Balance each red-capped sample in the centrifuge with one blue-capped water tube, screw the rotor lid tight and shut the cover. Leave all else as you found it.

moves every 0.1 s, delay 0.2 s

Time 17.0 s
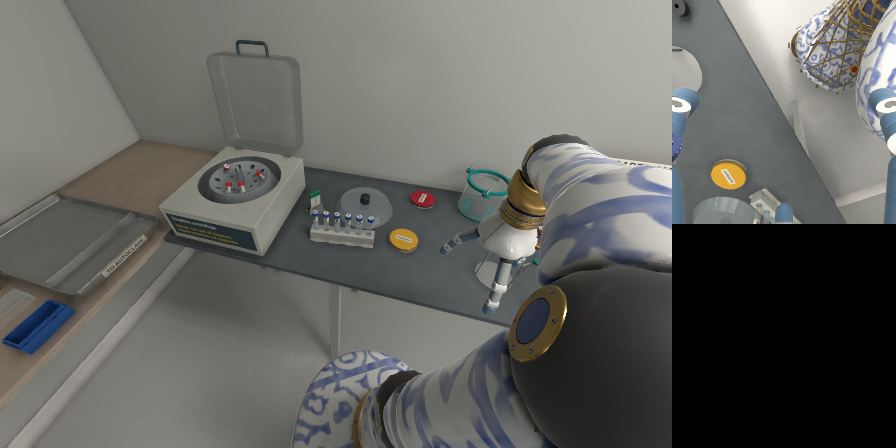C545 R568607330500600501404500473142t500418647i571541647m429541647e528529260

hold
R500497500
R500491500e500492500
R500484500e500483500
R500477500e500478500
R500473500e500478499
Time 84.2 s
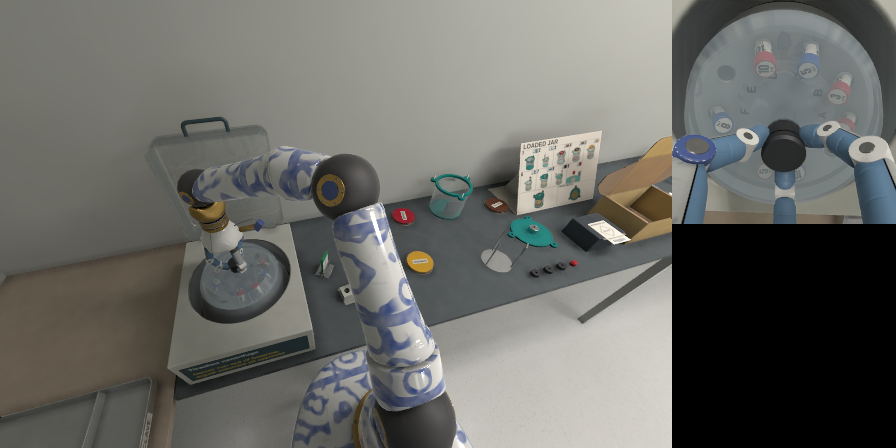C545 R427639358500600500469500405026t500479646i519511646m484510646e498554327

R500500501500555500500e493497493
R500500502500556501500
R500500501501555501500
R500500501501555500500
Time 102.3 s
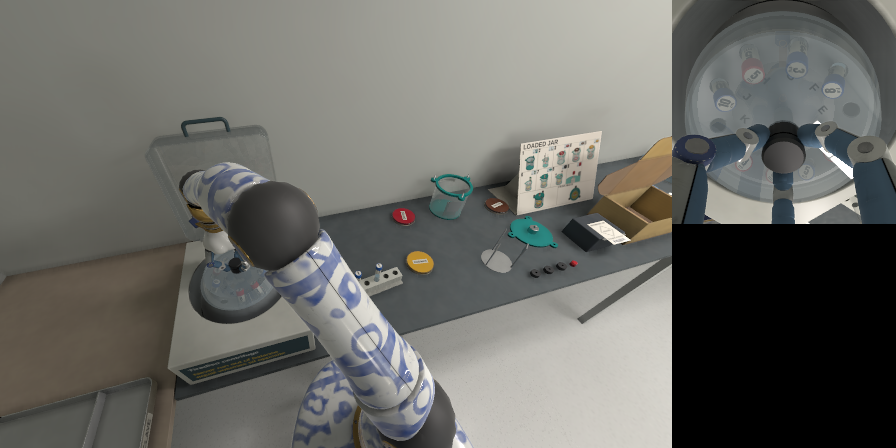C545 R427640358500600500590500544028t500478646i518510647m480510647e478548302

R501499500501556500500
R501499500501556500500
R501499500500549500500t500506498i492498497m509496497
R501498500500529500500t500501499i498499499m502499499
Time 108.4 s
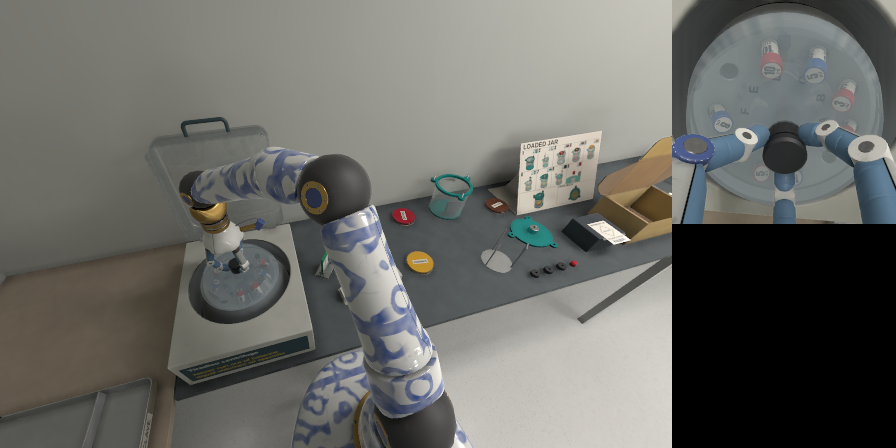C545 R427640358500600500477500403028t500478646i519510646m481511646e494551321

R500499501500556500500
R500499501501555500500
R500499501501555500500
R500499501501556500500
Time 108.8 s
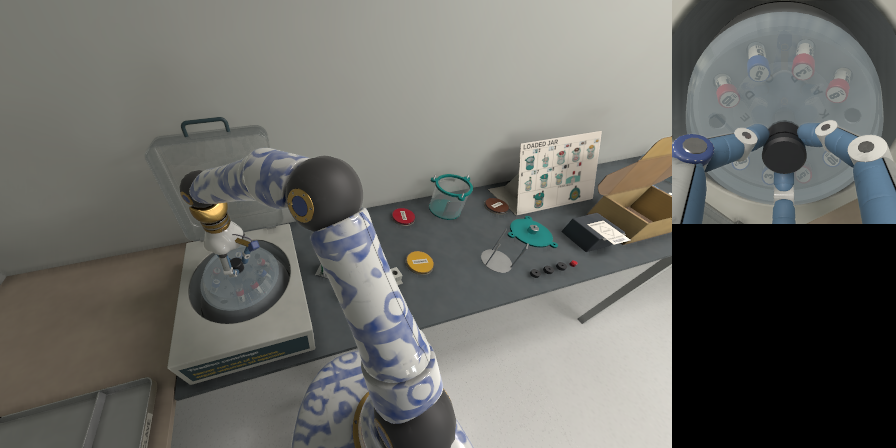C545 R427641358500600499414500449028t500478646i519510646m481511646e491549317

R500499501501556500500
R500499501501555500500
R500499501501555500500t500508497i486498495m509492496
R500499501501555500500
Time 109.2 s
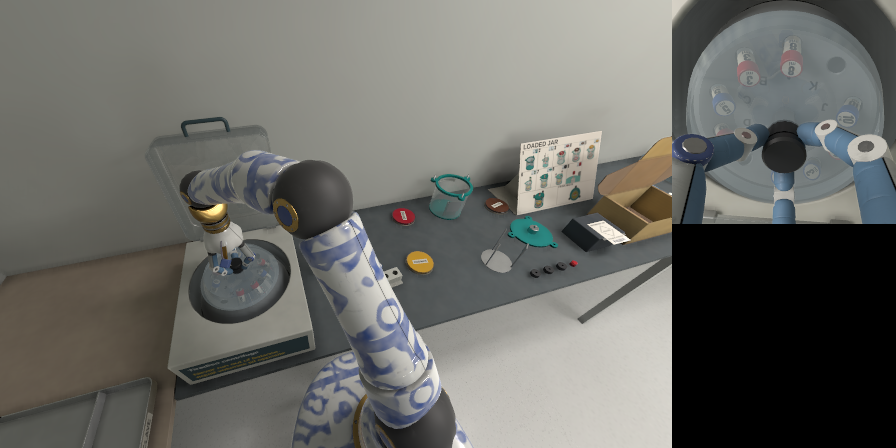C545 R427641358500600500403500526028t500477646i520509646m481511646e488548313

R501499501501556500500i484502495m506490496
R501499501501557500500i483505495m505487495
R501499501501557500500m503483495
R500498501501557500500
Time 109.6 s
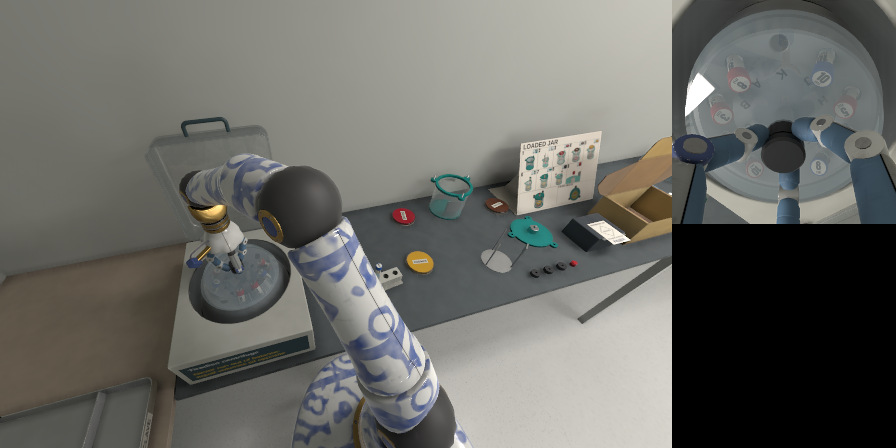C545 R427641358500600500450500587028t500478646i522502646m485516646e485548310

R503499500501556500500t501509497i487508497
R504498500501557500500
R503498500501557500500
R504498500501557500500
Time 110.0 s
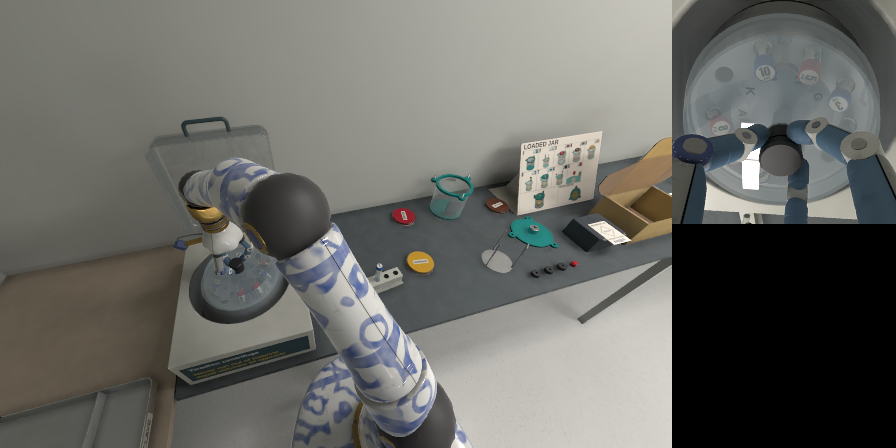C545 R427641358500600500527500596027t500477646i518500645m491522645e481548306

R505497498501551500500
R504497496500531500500t501508497m491479499
R504498495500512499500t500508497i493503498m493486500
Rt500511496i494495497m495486499
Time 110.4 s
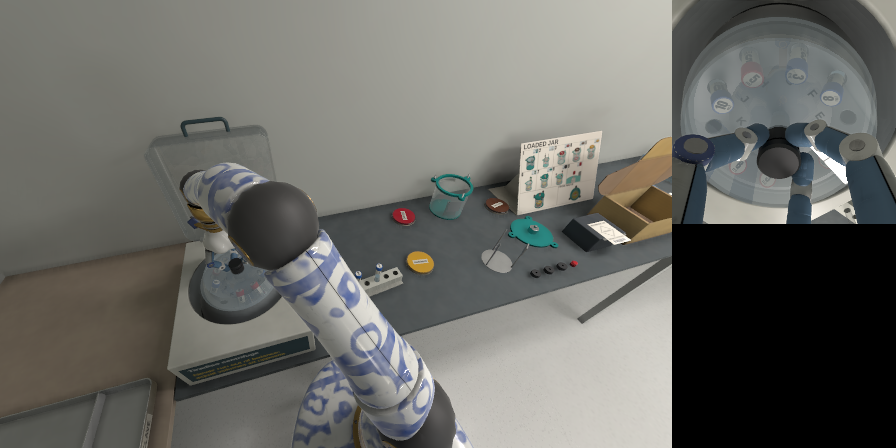C545 R427641359499600500586501551022t500477647i515502644m498520642e478548302

hold
R501498494500503499500t500517493i488491493m499483496
R501498494500514499500t500527486i476486483m511476487
R501497494500520499500t500535479i468481472m519472477
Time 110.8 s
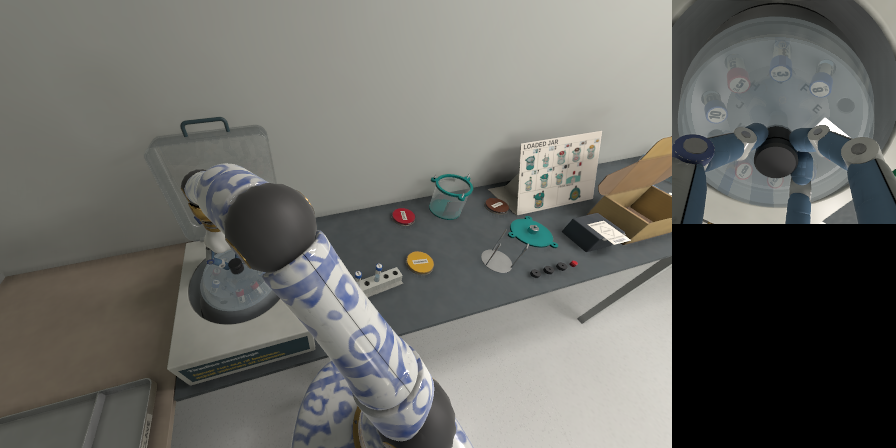C545 R427641359499600500591501541021t500476647i513506645m499518642e478548302

R501497494500514500500m516472479
Rt500534479i466483471m513472481
Rm510473483
Rm510473484
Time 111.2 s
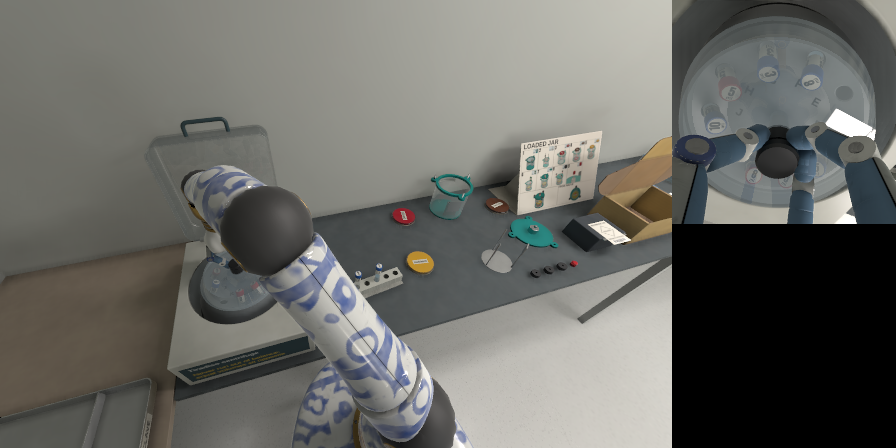C545 R427641359499600500598501522019t500479646i514503644m506517639e477548301

Rt500523488i476488483m507481490
Rt500506498i494497497m502495498
Rt500499500i501500500m499500500
Rt500499500m499500500
Rt500499499i499500499m497500500
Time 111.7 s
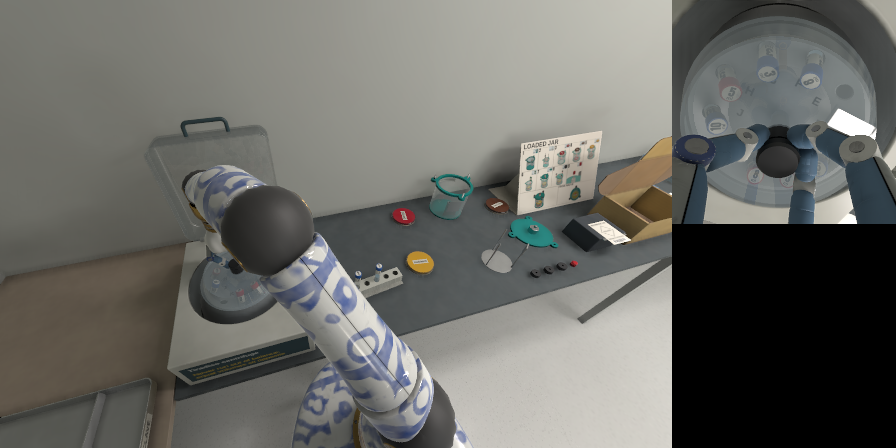C545 R427641359499600500598501521022t500477647i515504645m506518639e477548301

Rt500498499i499500499
Rt500494499i504505499m486504503
Rt500491500i508509500m474504506
Rt500494500i509510500m465500507
